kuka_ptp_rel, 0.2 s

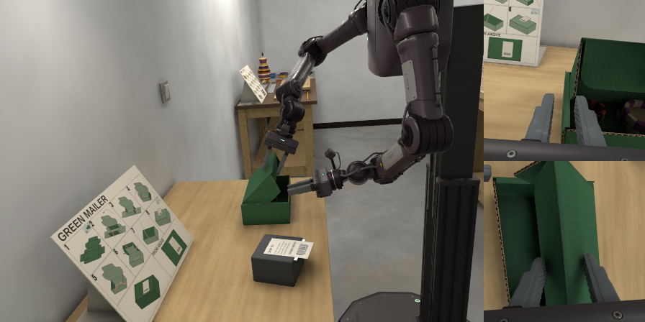R joints 61 29 -100 97 -36 -38 42, 463 3 152, 39 27 -88, 91 2 41, 41. L joints -5 25 -75 82 73 -6 32, 389 119 124, 98 4 -21, 4 -100 0, 22. Torso joints 930. Base. Camera 301 1274 639, 19 -92 -33, -98 -16 -11

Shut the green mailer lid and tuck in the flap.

R: PTP_REL {A1 -1.23, A2 0.54, A3 -6.02, A4 1.61, A5 12.87, A6 -5.29, A7 -6.51}
R: GRIP(48.6)
L: PTP_REL {A1 -4.29, A2 4.94, A3 2.20, A4 4.70, A5 -1.26, A6 3.32, A7 -6.67}
L: GRIP(33.0)
